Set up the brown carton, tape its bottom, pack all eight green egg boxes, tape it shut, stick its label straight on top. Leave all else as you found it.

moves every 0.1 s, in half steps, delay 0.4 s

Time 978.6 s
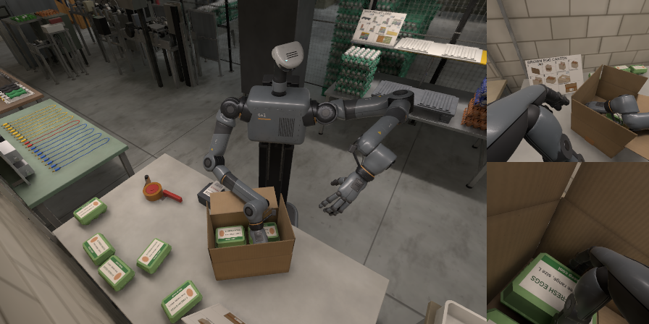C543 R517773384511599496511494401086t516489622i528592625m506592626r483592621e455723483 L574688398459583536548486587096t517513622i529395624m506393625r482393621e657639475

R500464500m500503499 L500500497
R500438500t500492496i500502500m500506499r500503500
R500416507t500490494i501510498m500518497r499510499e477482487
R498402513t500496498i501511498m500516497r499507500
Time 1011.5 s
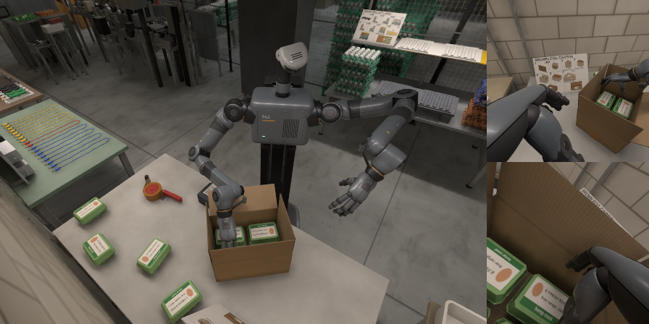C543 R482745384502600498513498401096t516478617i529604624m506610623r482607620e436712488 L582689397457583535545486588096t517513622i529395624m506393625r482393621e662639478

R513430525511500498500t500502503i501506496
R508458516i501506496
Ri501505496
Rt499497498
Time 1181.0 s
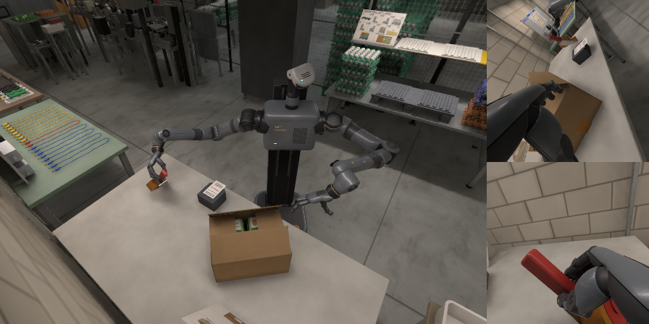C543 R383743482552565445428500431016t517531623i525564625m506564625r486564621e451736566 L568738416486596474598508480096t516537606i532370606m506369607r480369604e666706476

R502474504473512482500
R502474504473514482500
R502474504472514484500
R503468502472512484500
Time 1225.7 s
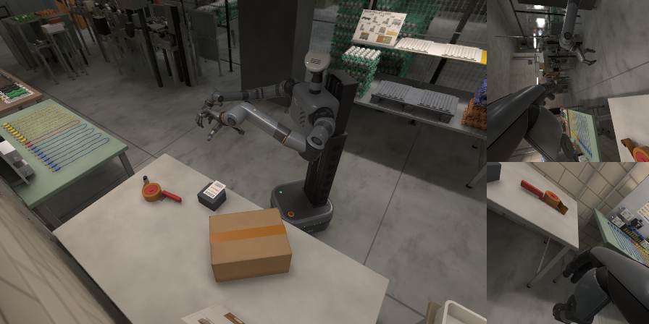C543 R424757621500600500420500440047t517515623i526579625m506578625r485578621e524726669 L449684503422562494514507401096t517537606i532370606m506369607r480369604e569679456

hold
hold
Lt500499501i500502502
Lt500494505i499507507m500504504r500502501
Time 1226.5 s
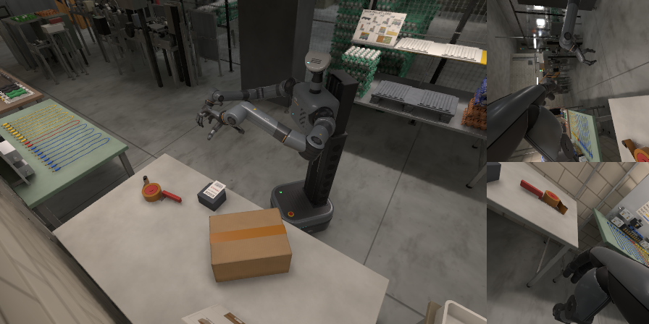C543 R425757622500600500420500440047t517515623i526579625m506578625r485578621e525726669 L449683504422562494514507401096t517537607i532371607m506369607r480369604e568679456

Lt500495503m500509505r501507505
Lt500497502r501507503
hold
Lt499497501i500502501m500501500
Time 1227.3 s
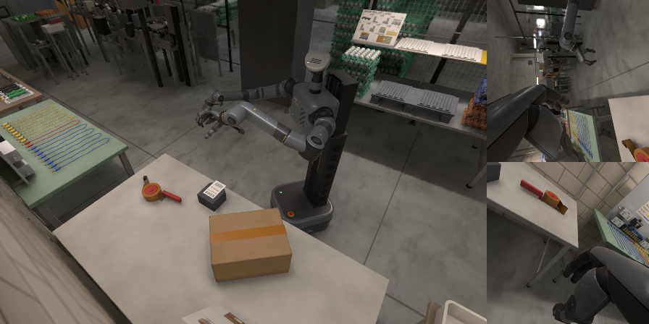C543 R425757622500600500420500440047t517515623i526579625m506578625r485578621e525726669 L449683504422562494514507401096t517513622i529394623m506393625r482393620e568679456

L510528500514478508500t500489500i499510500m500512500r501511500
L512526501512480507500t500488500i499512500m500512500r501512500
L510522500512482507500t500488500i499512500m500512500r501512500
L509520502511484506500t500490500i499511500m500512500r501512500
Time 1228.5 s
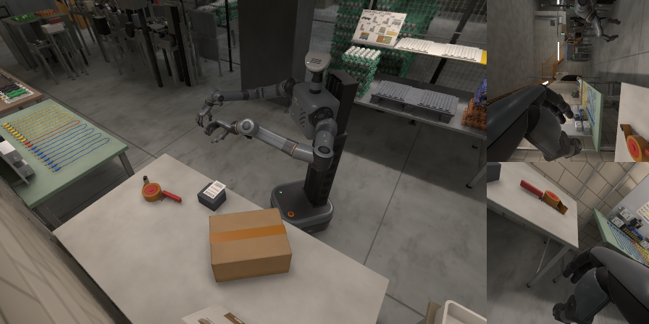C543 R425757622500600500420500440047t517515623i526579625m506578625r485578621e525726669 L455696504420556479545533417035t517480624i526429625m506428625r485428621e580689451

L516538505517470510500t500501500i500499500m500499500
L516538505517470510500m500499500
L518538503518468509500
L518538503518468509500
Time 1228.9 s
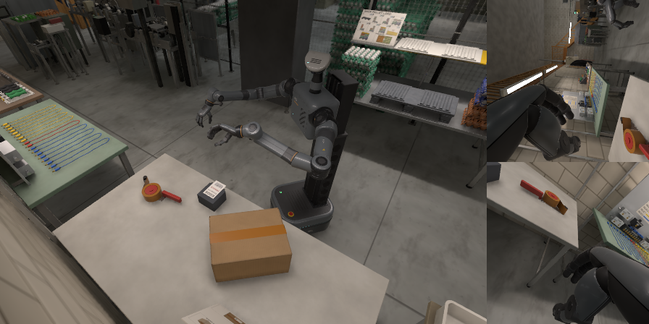C543 R425757622500600500420500440047t517515623i526579625m506578625r485578621e525726669 L458702504422555471557545431029t517476623i526431625m506430624r485429621e580704451

L516536505517470510500
L515538506517470510500
L515538504518470509500
L513538502518470509500
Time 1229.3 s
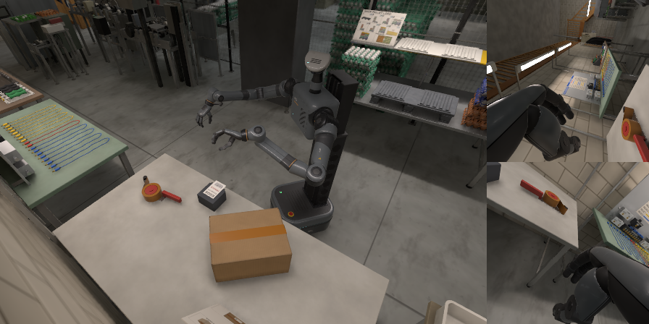C543 R425757622500600500420500440047t517515623i526579625m506578625r485578621e525726669 L462710505426555461567558453031t517477623i526430625m506429624r485429621e580723457

L510536503518470509500e493542542
L512538501518468509500e491536541
L510536500518470509500
L507536498518470509500
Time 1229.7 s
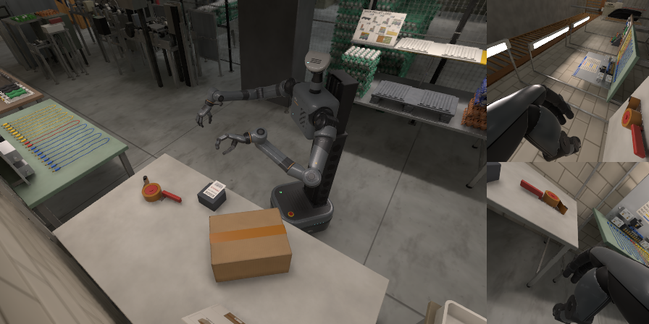C543 R424757622500600500420500440047t517515623i526579625m506578625r485578621e524726669 L465718505432556453570569482031t517477623i526430625m506429624r485429621e580741469

L505536496518470509500
L504536495518470509500
L500534493518470509500
L499536492518468509500
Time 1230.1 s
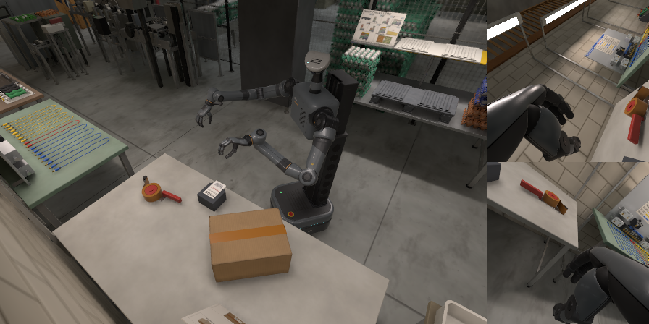C543 R424757622500600500420500440047t517515623i526579625m506578625r485578621e524726669 L467725504438558447566575505031t517477623i526430625m506429624r485429621e578746476

L496536489518468509500
L493534490518470509500
L493530490517474508500
L493524490512480507500
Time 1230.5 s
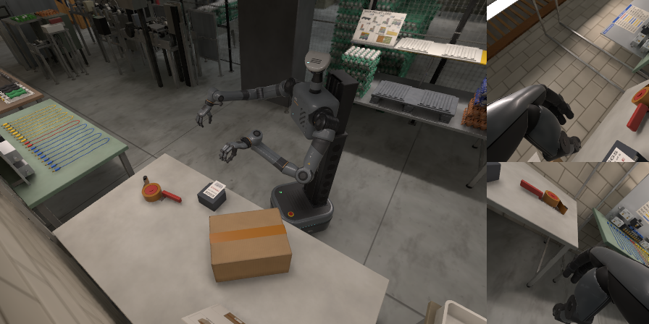C543 R425757622500600500420500440047t517515623i526579625m506578625r485578621e524726669 L468733503447563443557576530031t517477623i526430625m506429624r485429621e576752486

L495516494509486504500
L498506496
hold
hold
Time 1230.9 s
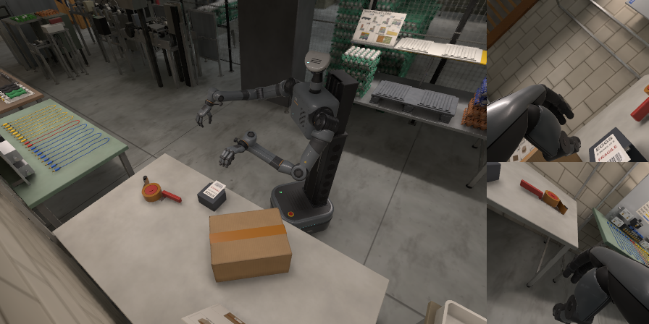C543 R424757622500600500420500440047t517515623i526579625m506578625r485578621e525726669 L467740500455567441543574551031t517477623i526430625m506429624r485429621e572755495

L500506500497500500500
L499538504490502507500
L497572510481502516500e517504488
L498590513476502519500
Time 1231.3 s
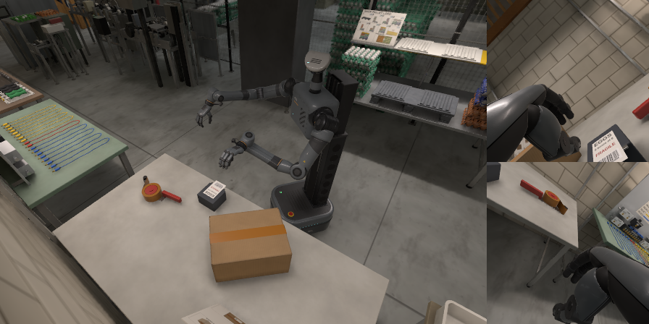C543 R424757622500600500420500440047t517515623i526579625m506578625r485578621e525726669 L466742500457568441540573555031t517477623i526430625m506429624r485429621e570755497

L496590509477502517500
L494578501486500509500
L490560490495500504500
L486534482
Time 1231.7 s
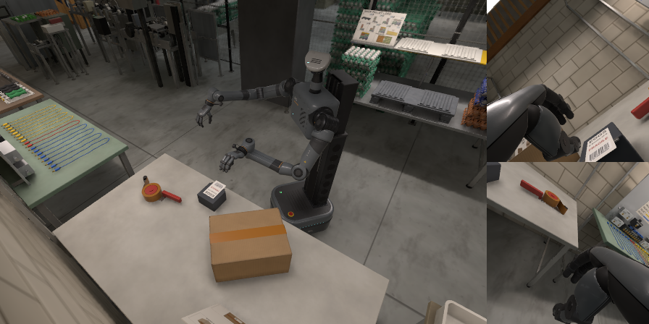C543 R425757622500600500420500440047t517515623i526579625m506578625r485578621e524726669 L466752501452559435535581547031t517477623i526430625m506429624r485429621e573756496

L484512478
L484502475
L482502474
L481502476
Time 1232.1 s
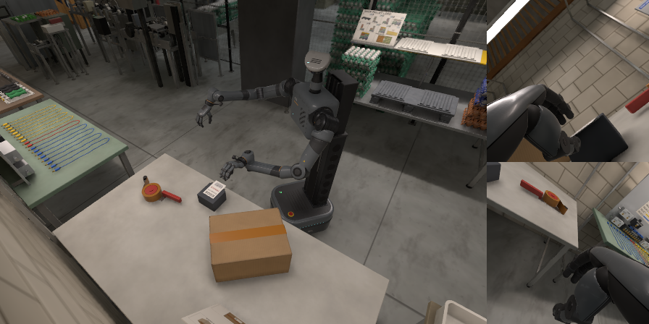C543 R424757622500600500420500440047t517515623i526579625m506578625r485578621e524726669 L464767500448549430529587539031t517477623i526430625m506429624r485429621e573756498

L484502478
L491502486
hold
hold
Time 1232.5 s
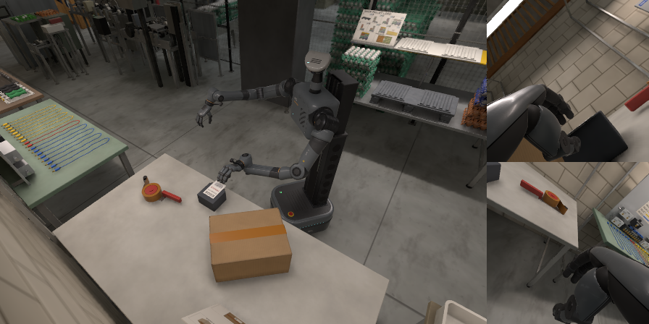C543 R424757622500600500420500440047t517515623i526579625m506578625r485578621e525726669 L460768495448549430529587540031t517477623i526430625m506429624r485429621e571755497

Lt500498500i500502500m500503500r500503500
Lt500495500i500504500m500505500r500505500
Li500504500r500505500
Lt500496500i500504500m500505500r500505500
Lt500497500i500504500m500505500r500505500
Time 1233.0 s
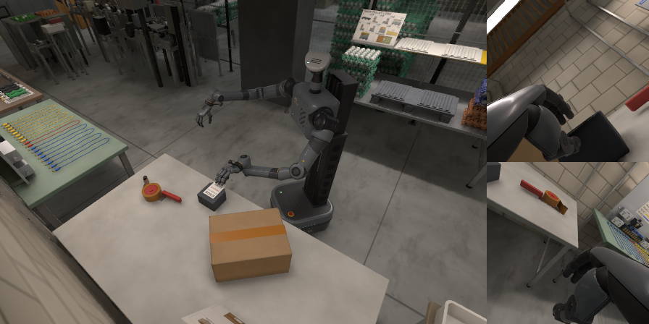C543 R425757622500600500420500440047t517515623i526579625m506578625r485578621e525726669 L458768493448549430530587540031t517477623i526430625m506429624r485429621e570754496

Lt500497500i500504500m500505500r500506500
Lt500497500i500505500m500505500r501506500
Lt500497500i500505500m500505500r501506500
Lt500496500i500505500m500505500r501506500
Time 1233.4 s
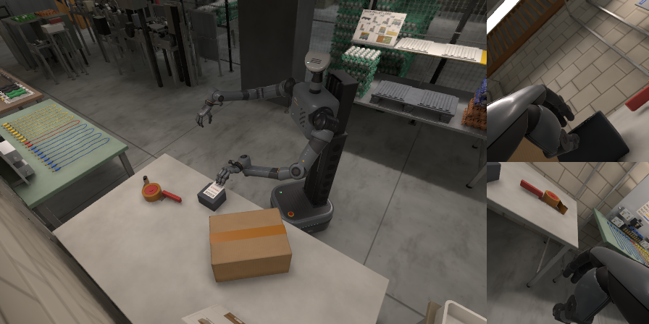C543 R424757622500600500420500440047t517515623i526579625m506578625r485578621e525726669 L458768493448549430530587540021t517472623i525434625m506435625r486435621e570754496

Lt500496500i500505500m500505500r501506500
Lt500496500i500505500m500505500r500505500
Lt500496500i500505500m500505500
Lt500496500i500505500
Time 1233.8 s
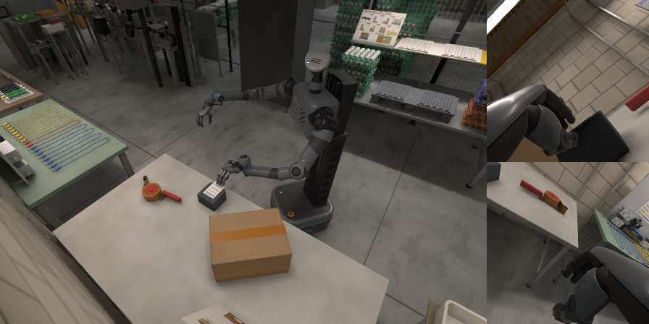C543 R424757622500600500420500440047t517515623i526579625m506578625r485578621e524726669 L458768493448549430530587540011t517469623i525440625m506442625r487443621e570754496

Lt500499500i500503500m500501500
Lt501490497i500505498m500503498r500504500
Lt502480492i499510495m500507496
Lt503473488i499514493m500509495r500505498
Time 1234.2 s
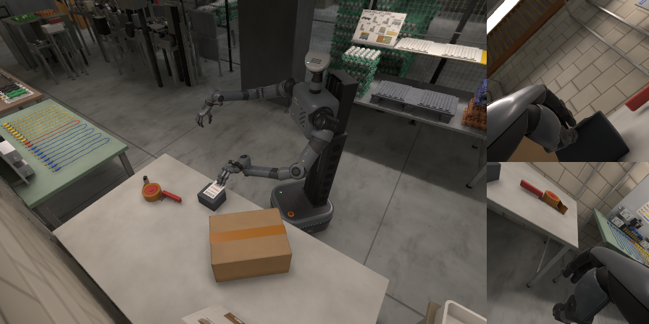C543 R424757622500600500420500440047t517515623i526579625m506578625r485578621e524726669 L458768493448549430530587539002t517465624i524446625m506447625r487448621e570754496

Li499514493r501507497
L500502500i499515493m500510495
hold
hold
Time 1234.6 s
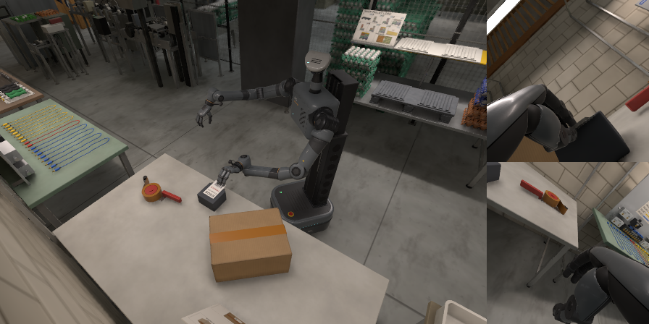C543 R425757622500600500420500440047t517515623i526579625m506578625r485578621e525726669 L458768493448549430530587539000t517462623i524448624m506447625r487449622e570754496

hold
L502490501t504476489
L502474504
L505466506
L506462509
L507450510e498496489
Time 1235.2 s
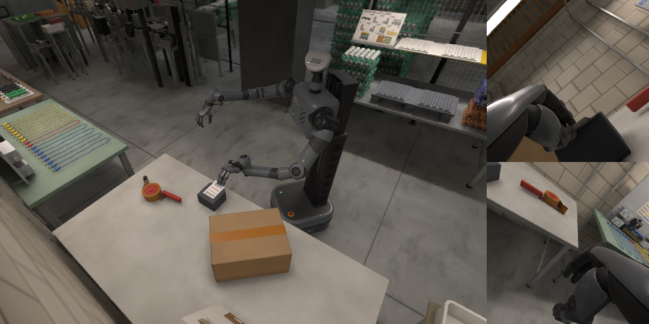C543 R425757622500600500420500440047t517515623i526579625m506578625r485578621e524726669 L458768492448549430530587539000t517461622i524448624m506448624r487450622e570754496

L508438513e497494488
L509432514
L512428514
L512426517500500500500
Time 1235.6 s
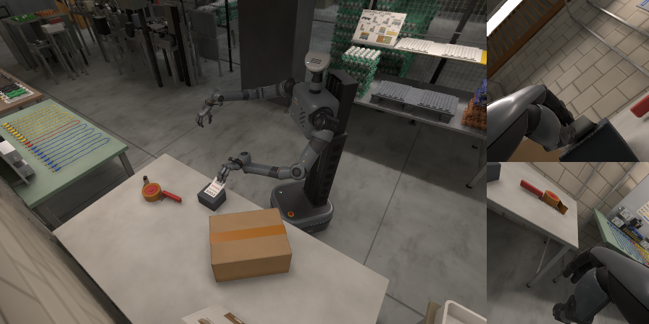C543 R425757622500600500420500440047t517515623i526579625m506578625r485578621e524726669 L459762493448549430530587539000t517459622i524448624m506448624r488456620e570754495

L511422518
L513420520
L512426517e483488500
L507454510500500500500t504478491m500510495
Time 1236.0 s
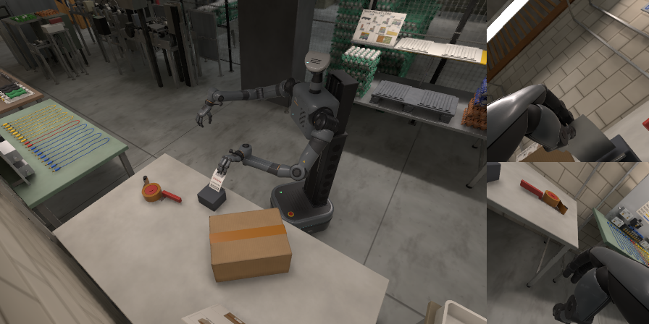C543 R424757622500600500420500440047t517515623i526579625m506578625r485578621e524726669 L461747496448549430530587540000t517459622i524448624m506448624r488456619e570753493

L503484502
hold
L500500500
L500496500
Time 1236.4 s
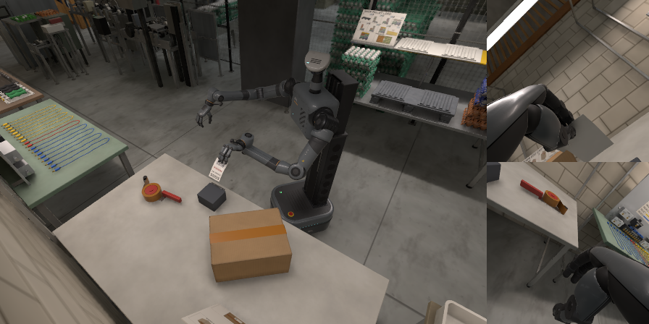C543 R424757622500600500420500440047t517515623i526579625m506578625r485578621e524726669 L464730500448550430530587540000t517459622i524448624m506448624r488456619e567752493

L500476500
L500454500
L500444503
L499446502
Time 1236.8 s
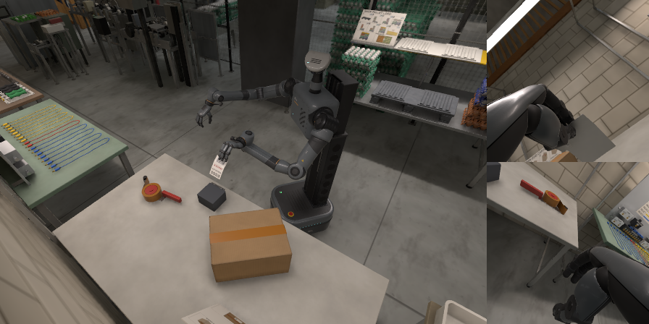C543 R424757622500600500420500440047t517515623i526579625m506578625r485578621e524726669 L464728501448550430530587540000t517459622i524448624m506448625r488456619e566751493

L500466500
hold
hold
hold
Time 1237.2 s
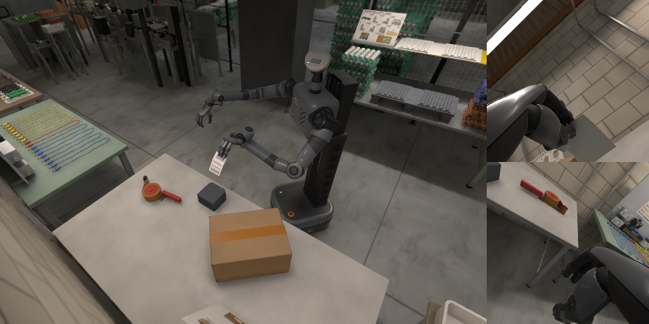C543 R424757622500600500420500440047t517515623i526579625m506578625r485578621e524726669 L464720501448549430530587539000t517459622i524448624m506448625r488456619e564749493

B500500503
Lt504479490m500511493 B502500509
B506500520
R498500496 B509500530
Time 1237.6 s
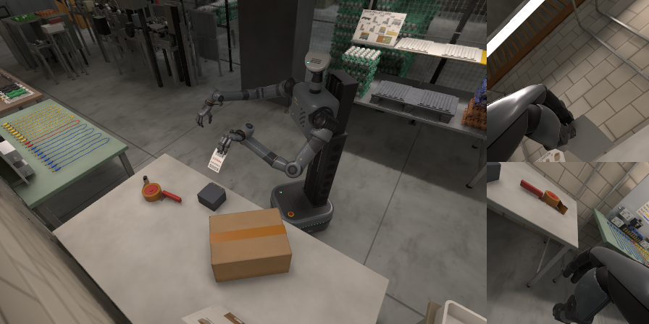C543 R424757622500600500420500440047t517515623i526579625m506578625r485578621e524726669 L464716501448549430530587540000t517459622i524448624m506448625r488456619e562749494

L498502493 B512500537
B514500544
R500500497 L501500498 B516501551
B518501558
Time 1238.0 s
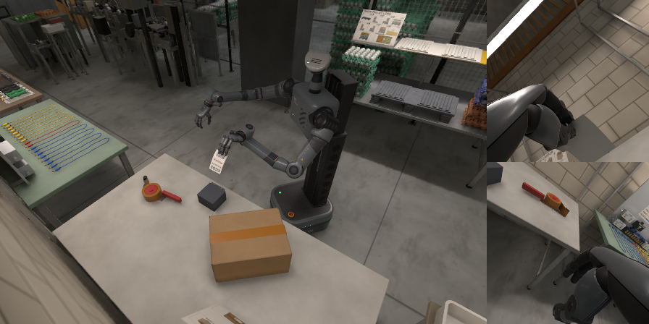C543 R422757616500600500422500438047t517515623i526579625m506578625r485578621e521726666 L466716496450549429528587540000t517459622i524448624m506448624r488456619e564749492

B520501564
R501500496 L501502496 B521501568
B522501573
B523501576
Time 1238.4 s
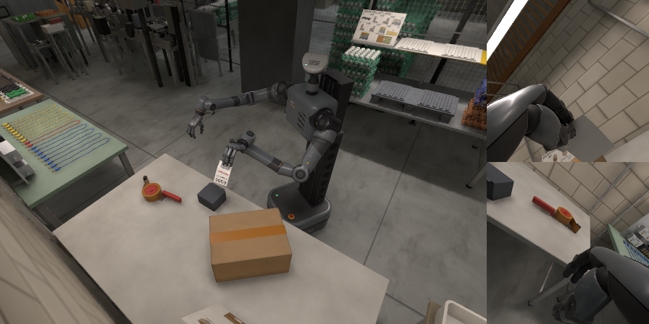C543 R412757581500600500433500425047t517515623i526579625m506578625r485578621e497726644 L475716470463549421521587544000t517459622i524448624m506448624r488456619e574749482

L503498500 B523502576
B523502576
B522501573
B521501570
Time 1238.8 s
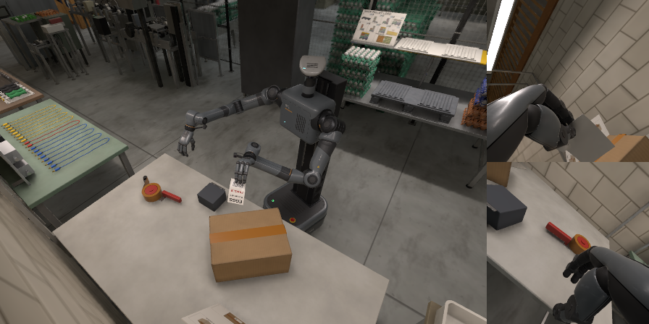C543 R407757540500600500449500414047t517515623i526579625m506578625r485578621e481726622 L490716443479549416512587548000t517459622i524448624m506448624r488456619e584749475

B520501567
B519501563
B517501555
L499500502 B514501548
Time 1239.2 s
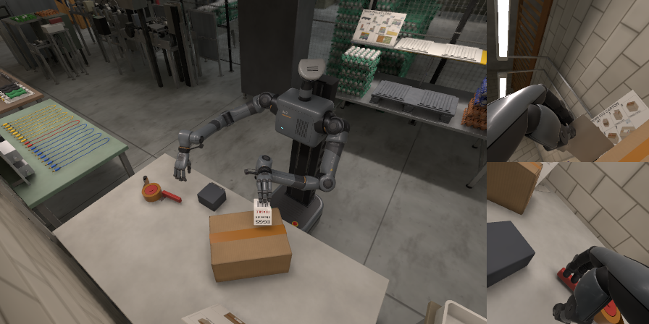C543 R413757489500600500471500404047t517515623i526579625m506578625r485578621e465726587 L517716415500549413500587549000t517459622i524448624m506448624r488456619e600749468

R499498504 B511501540
B508501532
B506501523
L499498502t505480491m500511494 B503500513
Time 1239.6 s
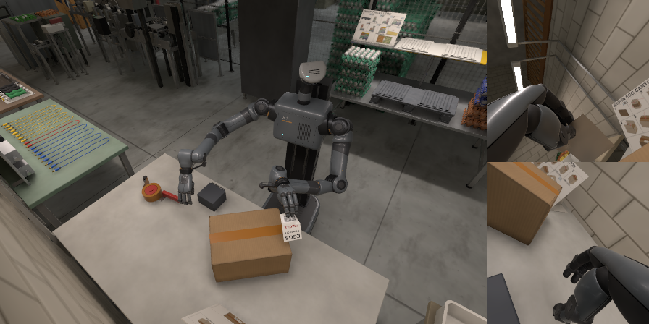C543 R425757450500600500490500401047t517515623i526579625m506578625r485578621e458726556 L542716397516550415491587549000t517459622i524448624m506448624r488456619e613749466

R498500503 L496498502
hold
hold
hold
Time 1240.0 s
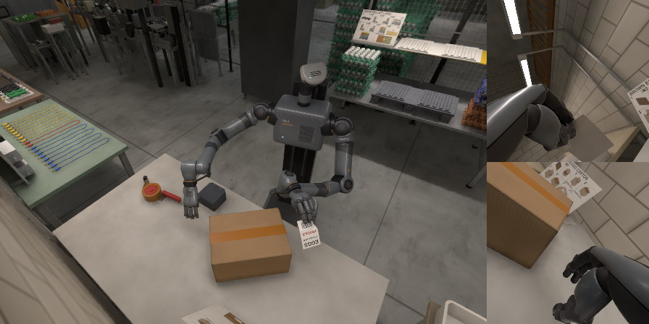C543 R435757432500600500500500400047t517515623i526579625m506578625r485578621e457726540 L556716391524549417486587547000t517459622i524448624m506448624r488456619e620749466

L502502497
hold
hold
hold
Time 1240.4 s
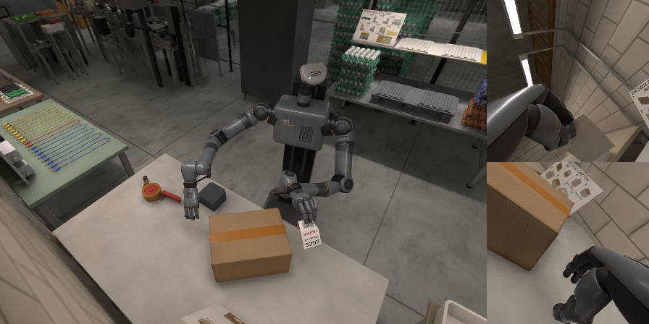C543 R435757432500600500500500400047t517515623i526579625m506578625r485578621e457726540 L556716391525549417486587547000t517459622i524448624m506448624r488456619e620749466

hold
hold
R505492496500498500500t500506500i499494500m500494500r501494500 L493498502507504498500
R509484492498496499500t500511500i499489500m500489500r501489500 L486494505515510494500
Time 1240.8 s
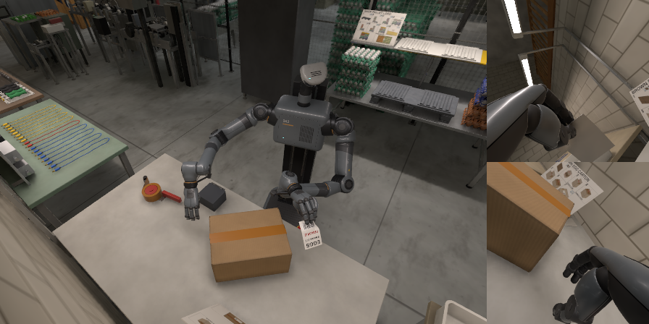C543 R435757431500600500501500400047t517515623i526579625m506578625r485578621e457726539 L556716391525549417486587547000t517459622i524448624m506448624r488456619e620749466

R511480488497494500500t500512500i499488500m500488500r501488500 L481490508522516491500
R511480488497494500500t500510500i499487500m500488500r501488500 L477488510527520488500
R514476488498494499500t500509500i499494500m500494500r500495500 L472488511527524488500
R515472486498494499500t500507500i499494499m500494499r500495500 L469486511526526489500
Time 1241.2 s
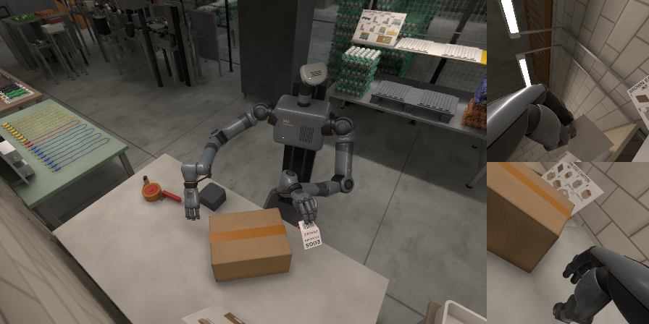C543 R436755430501600500502500400037t517520623i526573625m506573625r485573621e457726539 L555716391524553419489585552000t517459622i524448624m506448624r488456619e620748466

R518468483498492499500t500502500r500496500 L468484513526526489500
R520466483498492499500t500501500i500499500m500499500 L468484513523528490500
R520464483497492500500t500503499i500497500m500499500 L468484513522530491500e485486486
R520466483497492500500t500501500i500499500 L468482513520532493500e485484486
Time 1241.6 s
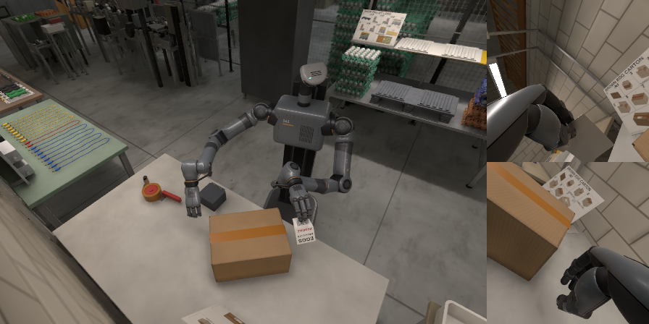C543 R439751428501600498506498400015t517531623i525562625m506563625r486563621e457725537 L550714393517565426504575566000t517459622i524448624m506448624r488456619e617748465

R519466482498492499500t500503499i500498499 L465482513519532494500e483484490
R519466482498494499500t501509497i500496498m500497499 L464482515518534496500
R518466483497494500500t500499500i500501500m500501500 L464484515515534496500t503480491m500512493
R519464482497492500500t500503500i500498500m500499500 L464482515514534498500
